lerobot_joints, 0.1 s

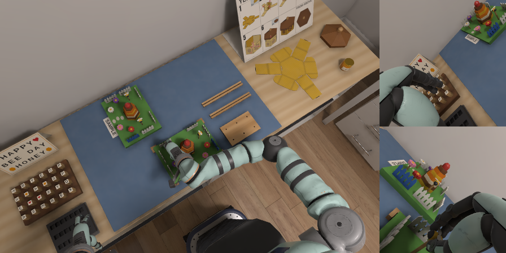R joints 68 24 -69 95 40 -100 114, 556 18 88, 31 0 -95, 95 0 31, 10, tips 12 28 104, 21 49 105, 6 51 105. L joints 10 132 -10 129 98 -37 63, 418 354 252, 0 0 -100, -100 0 0, 81, tips 13 10 103, 18 -89 104, 3 -89 105. Torso joints 244. Base. Camera 304 82 1098, 28 -17 -95, -52 -85 0
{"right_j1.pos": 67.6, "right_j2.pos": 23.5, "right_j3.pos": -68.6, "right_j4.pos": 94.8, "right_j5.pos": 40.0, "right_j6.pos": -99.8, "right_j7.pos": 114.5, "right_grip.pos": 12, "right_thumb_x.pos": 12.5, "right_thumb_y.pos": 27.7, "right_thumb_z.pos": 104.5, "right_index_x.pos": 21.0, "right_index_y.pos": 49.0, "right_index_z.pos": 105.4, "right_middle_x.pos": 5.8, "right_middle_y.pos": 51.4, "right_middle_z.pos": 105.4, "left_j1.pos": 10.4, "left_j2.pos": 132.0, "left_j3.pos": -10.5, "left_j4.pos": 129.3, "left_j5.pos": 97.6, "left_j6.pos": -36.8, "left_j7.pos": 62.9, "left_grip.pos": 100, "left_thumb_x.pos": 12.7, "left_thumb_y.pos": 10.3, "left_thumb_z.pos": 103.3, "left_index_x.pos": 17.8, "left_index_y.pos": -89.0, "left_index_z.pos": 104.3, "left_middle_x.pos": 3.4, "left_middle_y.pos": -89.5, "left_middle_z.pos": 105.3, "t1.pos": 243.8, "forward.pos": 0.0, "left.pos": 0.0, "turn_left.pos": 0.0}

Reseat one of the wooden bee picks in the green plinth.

{"right_j1.pos": 66.7, "right_j2.pos": 20.7, "right_j3.pos": -67.0, "right_j4.pos": 93.1, "right_j5.pos": 41.0, "right_j6.pos": -106.0, "right_j7.pos": 118.3, "right_grip.pos": 0, "right_thumb_x.pos": 13.1, "right_thumb_y.pos": 31.3, "right_thumb_z.pos": 103.6, "right_index_x.pos": 20.4, "right_index_y.pos": 46.8, "right_index_z.pos": 104.6, "right_middle_x.pos": 5.7, "right_middle_y.pos": 50.3, "right_middle_z.pos": 104.9, "left_j1.pos": 10.4, "left_j2.pos": 132.0, "left_j3.pos": -10.5, "left_j4.pos": 129.3, "left_j5.pos": 97.6, "left_j6.pos": -36.8, "left_j7.pos": 62.9, "left_grip.pos": 100, "left_thumb_x.pos": 12.7, "left_thumb_y.pos": 10.3, "left_thumb_z.pos": 103.3, "left_index_x.pos": 17.8, "left_index_y.pos": -89.0, "left_index_z.pos": 104.3, "left_middle_x.pos": 3.4, "left_middle_y.pos": -89.5, "left_middle_z.pos": 105.3, "t1.pos": 243.8, "forward.pos": 0.0, "left.pos": 0.0, "turn_left.pos": 0.0}
